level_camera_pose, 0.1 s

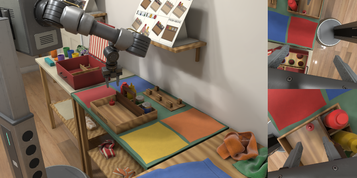R -147 682 1465, -4 98 20, 96 -2 28, 50. L -357 367 1617, 9 98 -15, -84 0 -54, 110. Base. Camera 842, -1 44 90, 100 3 0
R463671616496598520596498528050 L411592654509598485416500446110 B500500500

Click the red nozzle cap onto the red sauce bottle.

R460675618494598518591498541050
